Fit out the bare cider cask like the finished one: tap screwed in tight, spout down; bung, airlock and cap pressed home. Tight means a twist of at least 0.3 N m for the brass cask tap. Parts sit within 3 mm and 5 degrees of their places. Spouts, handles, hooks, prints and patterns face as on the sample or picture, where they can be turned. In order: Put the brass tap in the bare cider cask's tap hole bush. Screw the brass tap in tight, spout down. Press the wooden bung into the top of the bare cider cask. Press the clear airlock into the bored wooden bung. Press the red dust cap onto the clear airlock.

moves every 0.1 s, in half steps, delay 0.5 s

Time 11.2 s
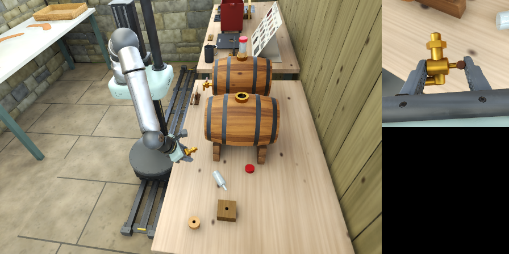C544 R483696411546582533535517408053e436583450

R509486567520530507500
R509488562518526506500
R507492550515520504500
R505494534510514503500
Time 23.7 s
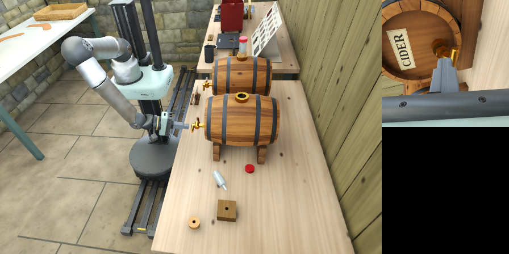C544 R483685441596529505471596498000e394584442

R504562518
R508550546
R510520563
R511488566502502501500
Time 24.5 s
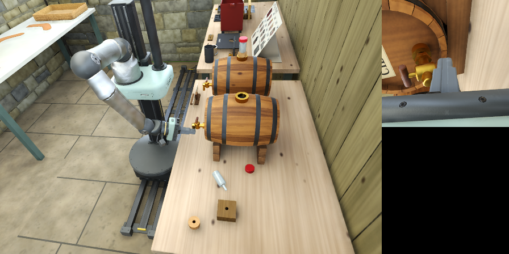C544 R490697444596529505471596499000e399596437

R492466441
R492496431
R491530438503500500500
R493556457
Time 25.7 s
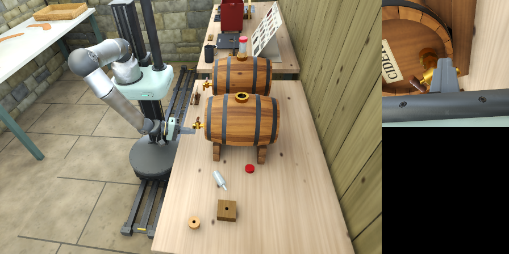C544 R490694441596529505471596502000e397595437

R496444462503500500500
R490468440
R489500432
R490530437
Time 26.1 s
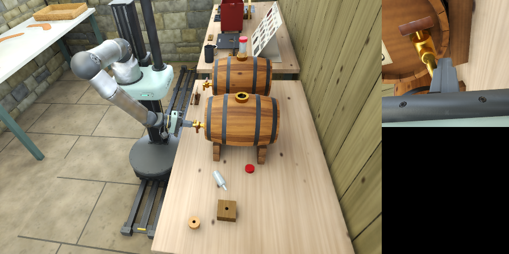C544 R493693454596529504471596503000e399594438

R495556461
R500570490e512562474
R505564524502500501500
R509548552
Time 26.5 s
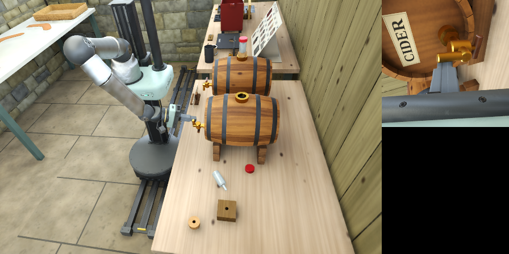C544 R492681448595529505470595504000e396583442

R511514566
R512482567500502500500
R510454550
R505436524503500500500
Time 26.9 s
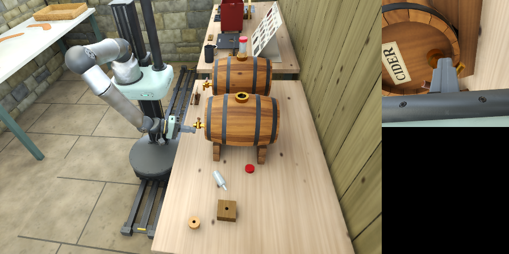C544 R491691439596529505471596504000e396593438

R500432490
R495444461
R493472440
R490502430
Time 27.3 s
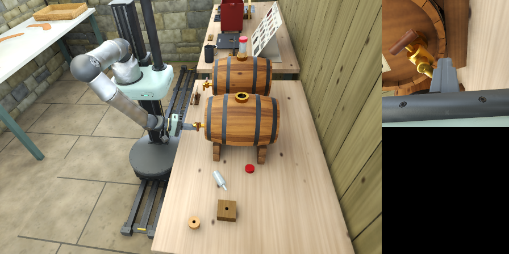C544 R493695452596529504471595505000e398598437

R490534440
R493558460
R500564483
R504558501502502501500
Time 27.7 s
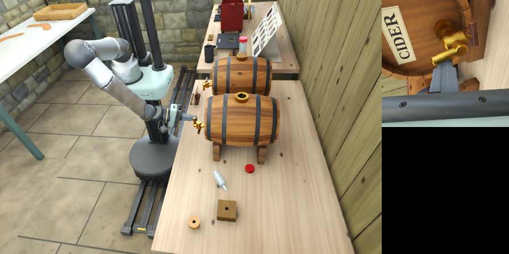C544 R493683452596529505471595506000e395585441

R506540515
R506520522
R504508525
R504506528
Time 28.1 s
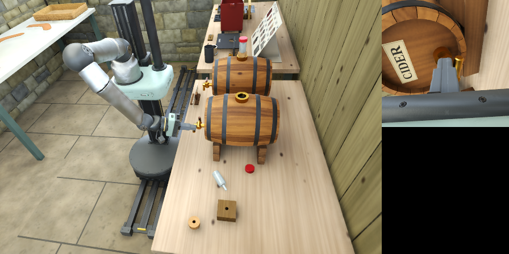C544 R492688439596529505471596506000e394591439

R504502525
R504500521
R503500520
hold
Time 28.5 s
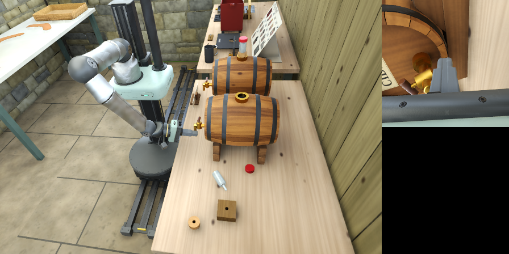C544 R493697440596529504471595507000e395599436

hold
R501500508
R497500500
R485500496
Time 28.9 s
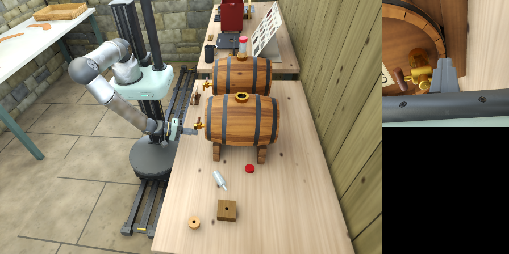C544 R493697443596529503471595507000e395600436

R472500494499498502540
R465500476492500507540
R465504456486502515540
R474504435482502521526
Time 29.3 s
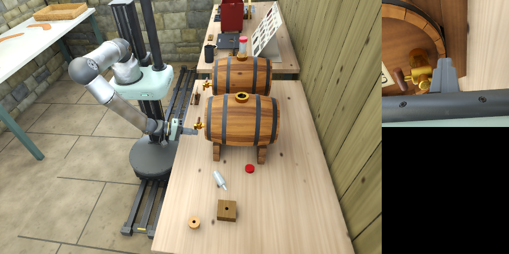C544 R493697443596529503471595507000e395600436

R485504424478504526500e526452515
R491504416477504528500e536456515
R494504415478504526500
R495504414476506525500
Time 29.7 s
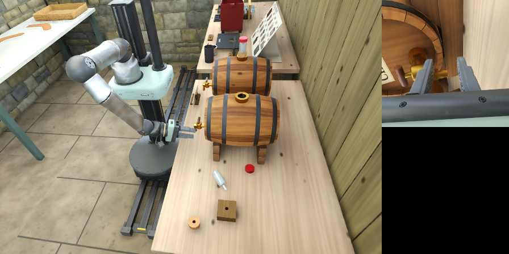C544 R488698440595531503469595505040e393598437

R497504415475506526500
R498502413477504528500
R498502413477504528500
R498502413475506526500
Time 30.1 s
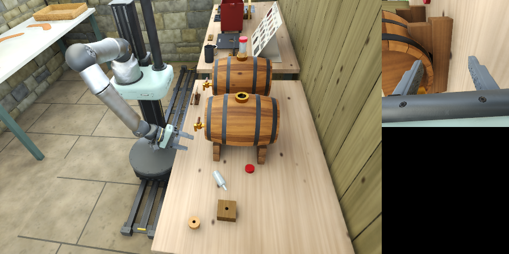C544 R484699424588548495452587491066e397588440

R500502414476506525500
R500502414476504525500
R500500414475504526500
R502500414477506528500
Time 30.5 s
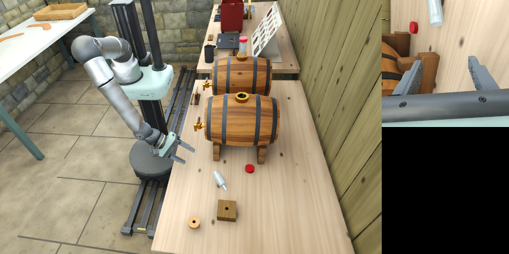C544 R483699405577562482436574478066e404583442

R502500414477506528500
R501500413475506526500
R502498414475504526500
R505498414475504526500
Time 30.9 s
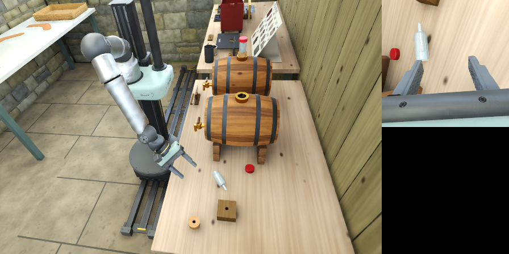C544 R483700386563571468422555469066e413583443

R504496415476506525500
R507496428480504523500
R506498442483504520500
R504500458488504513500
